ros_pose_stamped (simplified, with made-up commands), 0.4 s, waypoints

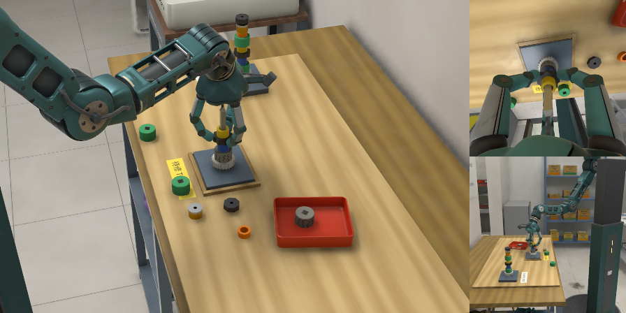R 87 518 107, 0 0 -100, 32 -95 0, 34, tips 0 -24 152, 23 13 152, -21 12 152. Base. Camera 878 -333 962, -52 59 -62, 75 67 0
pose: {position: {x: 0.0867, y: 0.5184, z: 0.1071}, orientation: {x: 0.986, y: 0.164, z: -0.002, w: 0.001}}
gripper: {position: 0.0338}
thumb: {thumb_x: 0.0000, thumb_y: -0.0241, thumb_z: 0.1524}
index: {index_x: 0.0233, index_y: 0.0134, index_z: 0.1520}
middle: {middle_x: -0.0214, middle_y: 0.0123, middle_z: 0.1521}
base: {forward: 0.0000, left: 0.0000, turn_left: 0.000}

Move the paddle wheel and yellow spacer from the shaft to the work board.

pose: {position: {x: 0.0878, y: 0.5167, z: 0.2194}, orientation: {x: 0.986, y: 0.164, z: -0.002, w: 0.001}}
gripper: {position: 0.0193}
thumb: {thumb_x: 0.0000, thumb_y: -0.0180, thumb_z: 0.1503}
index: {index_x: 0.0172, index_y: 0.0094, index_z: 0.1499}
middle: {middle_x: -0.0154, middle_y: 0.0093, middle_z: 0.1500}
